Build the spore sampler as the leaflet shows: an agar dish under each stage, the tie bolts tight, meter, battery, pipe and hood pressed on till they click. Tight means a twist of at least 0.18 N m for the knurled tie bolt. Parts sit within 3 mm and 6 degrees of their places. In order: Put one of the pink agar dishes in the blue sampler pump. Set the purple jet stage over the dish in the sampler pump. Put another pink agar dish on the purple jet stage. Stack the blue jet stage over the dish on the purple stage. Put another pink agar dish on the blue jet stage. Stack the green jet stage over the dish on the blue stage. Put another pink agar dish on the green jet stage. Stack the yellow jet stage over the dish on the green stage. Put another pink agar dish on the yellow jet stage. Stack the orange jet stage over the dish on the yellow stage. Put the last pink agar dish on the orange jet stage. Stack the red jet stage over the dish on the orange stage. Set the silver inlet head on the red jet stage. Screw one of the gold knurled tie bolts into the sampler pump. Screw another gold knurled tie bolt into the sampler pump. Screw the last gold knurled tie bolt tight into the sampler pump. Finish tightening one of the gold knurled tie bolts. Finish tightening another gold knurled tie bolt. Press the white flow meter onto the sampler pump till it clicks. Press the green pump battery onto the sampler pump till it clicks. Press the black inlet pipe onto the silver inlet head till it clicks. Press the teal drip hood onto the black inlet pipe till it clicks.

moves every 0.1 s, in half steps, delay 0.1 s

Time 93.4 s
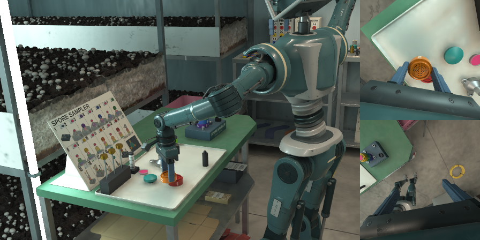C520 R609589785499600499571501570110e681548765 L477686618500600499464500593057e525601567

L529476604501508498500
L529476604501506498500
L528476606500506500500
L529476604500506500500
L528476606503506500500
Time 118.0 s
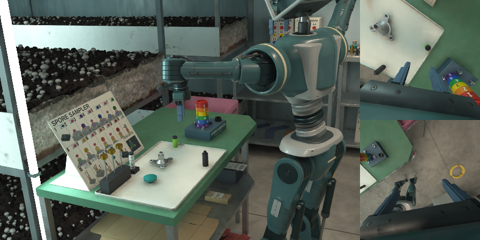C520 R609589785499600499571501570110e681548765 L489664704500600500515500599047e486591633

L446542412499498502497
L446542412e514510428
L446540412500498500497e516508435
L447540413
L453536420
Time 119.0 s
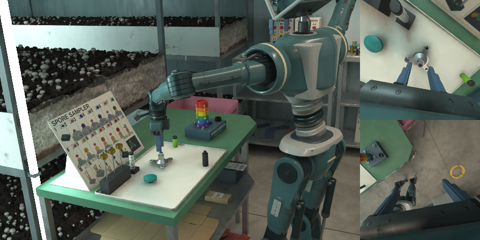C520 R609589785499600499571501570110e681548765 L468680668500600500513500599041e493597603

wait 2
L500512503500498500494
L500526503
L500532500
L500532500499500502496
L500530500
L500526500500500500500
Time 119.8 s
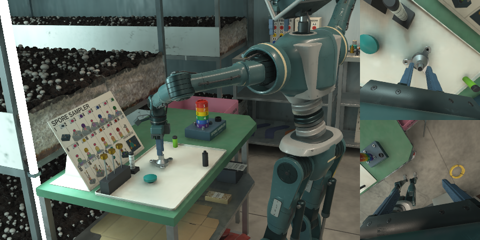C520 R609589785499600499571501570110e681548765 L468686669500600500512500599031e492599605

L500516500
hold
hold
L500500500500500500494
hold
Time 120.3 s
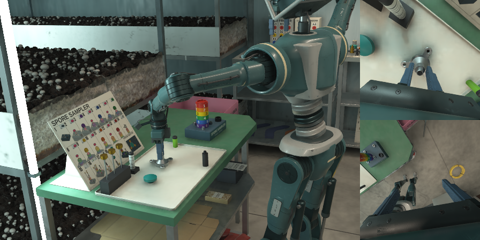C520 R609589785499600499571501570110e681548765 L468690669500600500512500599031e492600606

L500500500500500500494
hold
hold
L500500500500500500494
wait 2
L504482505
L511462516
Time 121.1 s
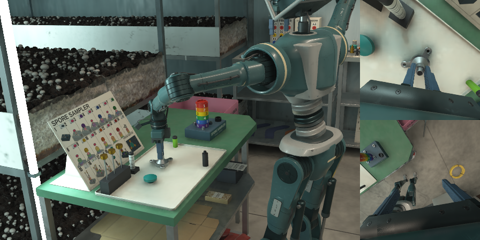C520 R609589785499600499571501570110e681548765 L468690669500600500512500599023e492600606

L523448542500502500500
L538444566500504500500e485480536
L547442580500504500500
L549440584500504500500
L551440586500504500500
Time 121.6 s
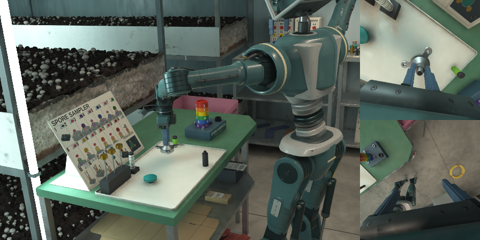C520 R609589785499600499571501570110e681548765 L475677681500600500514500599023e489596612

L551440586500504500500
L549442584501504498500
L549440584501506498500
L549440584e498470576
L549440584500504500500e503468582
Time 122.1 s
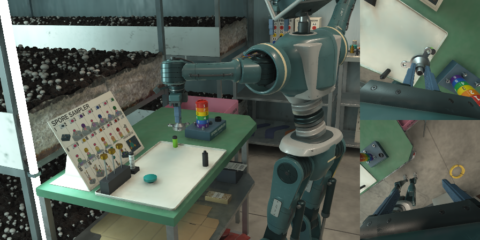C520 R609589785499600500571501570110e681548765 L488662703500600500518500598023e486591630

L549442584500504500500e508472583
L551444586500506500500e514474585
L554452588e520476590
L555462591500504500500e526484589
L553472592501506498500e532488591
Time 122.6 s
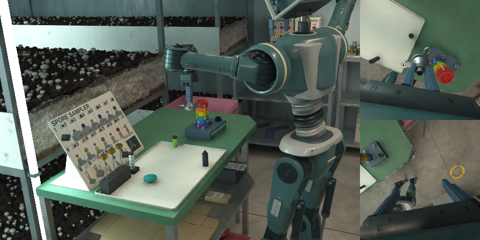C520 R609589785499600500571501570110e681548765 L502647726500600499522501598023e489583652

L551482586
L540490567502504501500
L528496546
L512496524
L504498508
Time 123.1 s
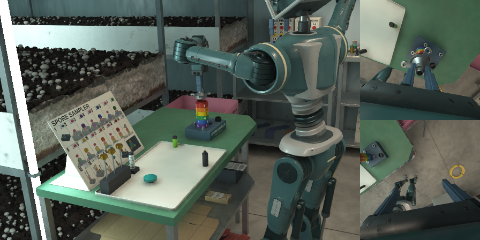C520 R609589785499600499571501570110e681548765 L513643745500600499526501597023e497582672

hold
hold
hold
L500514497
L501526496
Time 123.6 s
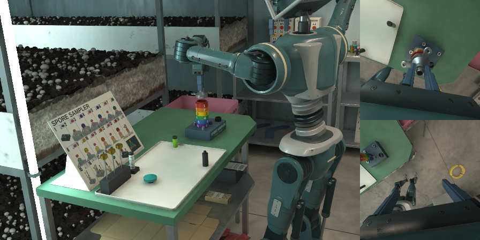C520 R609589785499600499571501570110e681548765 L514643747500600500526500597023e498582673

L501528496
L500524497
L498520499
L498516499
hold
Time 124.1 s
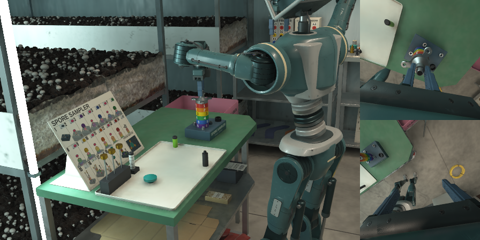C520 R609589785499600499571501570110e681548765 L514649746500600500526500597023e497585673

hold
hold
L500504500
L500502500500498500510
L500500500
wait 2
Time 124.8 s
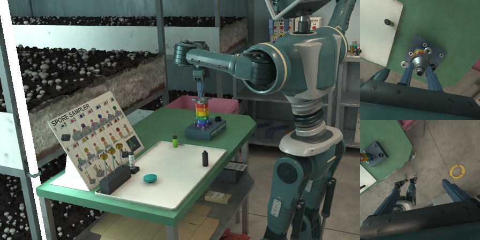C520 R609589785499600499571501570110e681548765 L514649746500600500525500597033e497585673

hold
hold
L500480500
L495458494
L478452469500496500500
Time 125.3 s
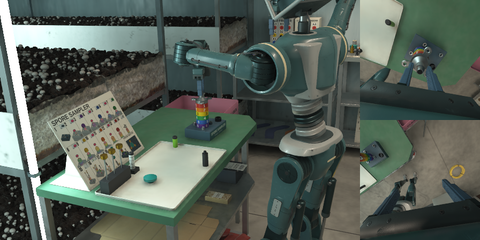C520 R609589785499600499571501570110e681548765 L514646746500600500525500597033e497584673

L457464440500492500500
L441484418501488498500
L435502409501486498500
L434512408498486499500
L434514408497486500503
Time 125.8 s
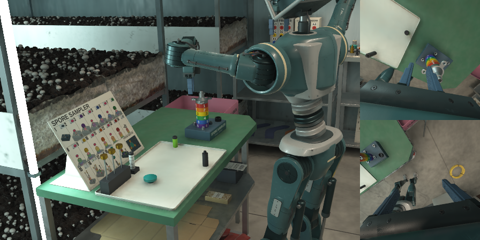C520 R609589785499600499571501570110e681548765 L501641728500600501516499599033e490581655

L432514407499486502500e486508405
L433514405500486500500e493506402
L433514405500488500500
L434516408498488499500
L434514408498486499500
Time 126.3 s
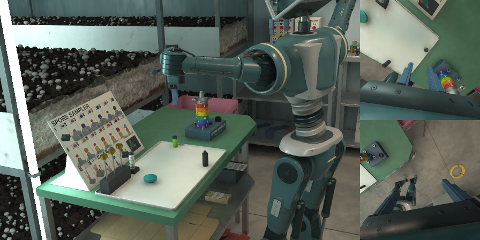C520 R609589785499600499571501570110e681548765 L483645703500600501504499600036e487584630

L434514408500486500500
L433514405499486502500
L433514405499486502500
L434514408498486499500
L432514407500486500500
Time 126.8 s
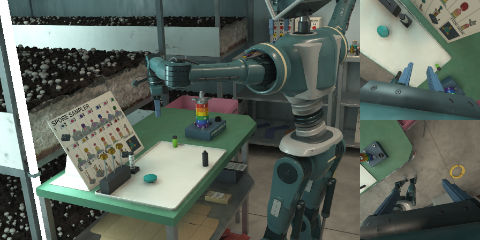C520 R609589785499600499571501570110e681548765 L465648678500600500491500600036e491589609

L432514407499486502500e522508451
L434514408499486502500e518502463
L434514408500486500500
L434514408500486500503
L435514406500486500500
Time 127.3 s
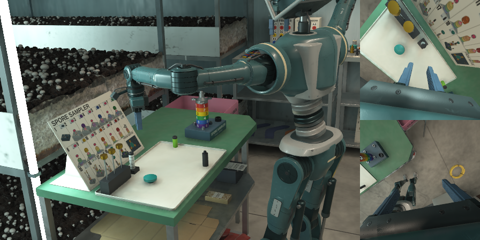C520 R609589785499600499571501570110e681548765 L447652654501600500478500598036e496591597

L434514408499486502500
L434514408499486502500
L434514408499488502500
L437512410500488500500
L439512417500488500500
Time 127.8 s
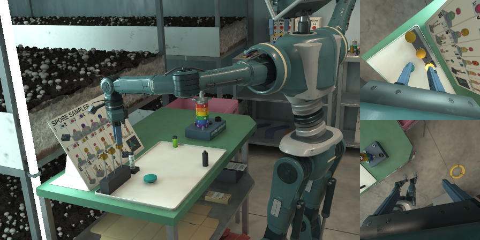C520 R609589785499600499571501570110e681548765 L430656629501600500466500594039e497593595

L452510437499490502500
L468506456499494502500
L484502478499496502500
hold
L499500502
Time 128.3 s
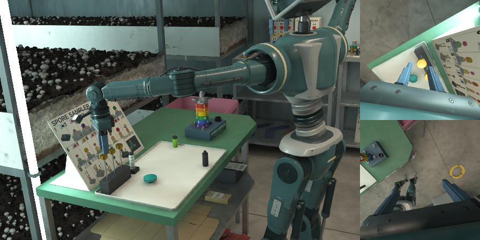C520 R609589785499600499571501570110e681548765 L421658617500600500460500592039e494594600

hold
hold
L494514501500500500494
L490526503
L493530502
L496526502
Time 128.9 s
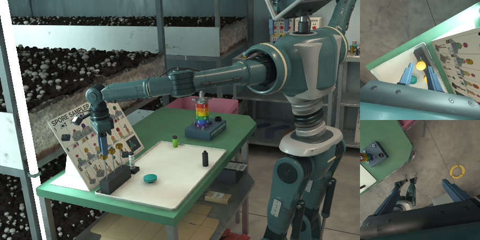C520 R609589785499600499571501570110e681548765 L420659617500600500460500592033e493595603

L500516500
hold
hold
L498500499500500500494
hold
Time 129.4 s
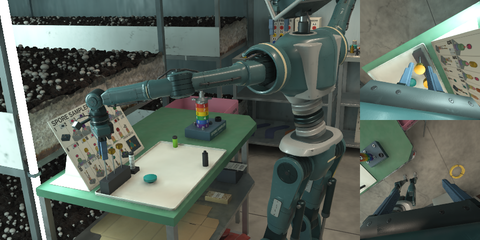C520 R609589785499600499571501570110e681548765 L419664617500600500460500592032e492596604

L500500500500500500494
hold
L500500500500500500494
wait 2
L500482500
L502460501
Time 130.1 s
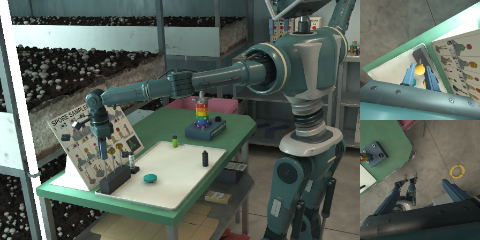C520 R609589785499600499571501570110e681548765 L419664617500600500460500592025e492596604

L502436501
L502418501
L503406500e502466497
L504400498500506500500
L507398498500536500500
